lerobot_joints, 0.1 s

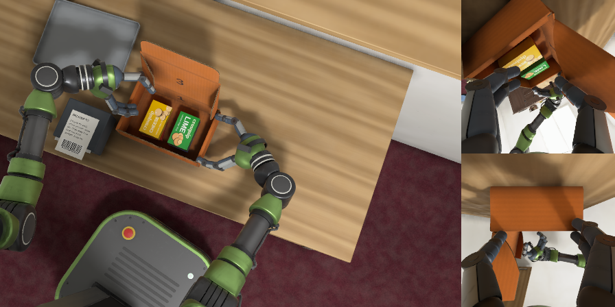R joints -1 11 56 86 -55 143, 520 3 859, -18 88 -43, -97 -23 -8, 105, tips 0 -61 146, 12 61 147, -12 61 147. L joints 26 -3 88 77 -69 122, 499 205 905, 19 -68 -71, 85 -25 47, 55, tips 0 36 146, 12 -36 146, -12 -36 146. Torso joints 735. Base. Camera 326 -180 2309, 13 8 -99, 56 -83 0
{"right_j1.pos": -1.4, "right_j2.pos": 11.3, "right_j3.pos": 55.9, "right_j4.pos": 85.6, "right_j5.pos": -54.8, "right_j6.pos": 142.6, "right_grip.pos": 83, "right_thumb_x.pos": 0.0, "right_thumb_y.pos": -60.9, "right_thumb_z.pos": 145.9, "right_index_x.pos": 11.5, "right_index_y.pos": 60.7, "right_index_z.pos": 146.6, "right_middle_x.pos": -11.5, "right_middle_y.pos": 60.9, "right_middle_z.pos": 146.5, "left_j1.pos": 25.7, "left_j2.pos": -3.5, "left_j3.pos": 87.8, "left_j4.pos": 77.1, "left_j5.pos": -69.4, "left_j6.pos": 122.1, "left_grip.pos": 44, "left_thumb_x.pos": 0.0, "left_thumb_y.pos": 35.8, "left_thumb_z.pos": 145.8, "left_index_x.pos": 11.5, "left_index_y.pos": -36.3, "left_index_z.pos": 146.5, "left_middle_x.pos": -11.5, "left_middle_y.pos": -36.2, "left_middle_z.pos": 146.4, "t1.pos": 734.9, "forward.pos": 0.0, "left.pos": 0.0, "turn_left.pos": 0.0}

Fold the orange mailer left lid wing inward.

{"right_j1.pos": -1.7, "right_j2.pos": 11.8, "right_j3.pos": 54.0, "right_j4.pos": 85.5, "right_j5.pos": -54.0, "right_j6.pos": 140.5, "right_grip.pos": 81, "right_thumb_x.pos": 0.0, "right_thumb_y.pos": -61.6, "right_thumb_z.pos": 146.2, "right_index_x.pos": 11.5, "right_index_y.pos": 57.5, "right_index_z.pos": 147.6, "right_middle_x.pos": -11.5, "right_middle_y.pos": 56.3, "right_middle_z.pos": 147.5, "left_j1.pos": 27.2, "left_j2.pos": -9.6, "left_j3.pos": 98.0, "left_j4.pos": 76.6, "left_j5.pos": -75.6, "left_j6.pos": 116.2, "left_grip.pos": 39, "left_thumb_x.pos": 0.0, "left_thumb_y.pos": 30.7, "left_thumb_z.pos": 144.3, "left_index_x.pos": 11.5, "left_index_y.pos": -31.5, "left_index_z.pos": 146.4, "left_middle_x.pos": -11.5, "left_middle_y.pos": -31.3, "left_middle_z.pos": 146.3, "t1.pos": 733.8, "forward.pos": 0.1, "left.pos": 0.0, "turn_left.pos": 0.0}
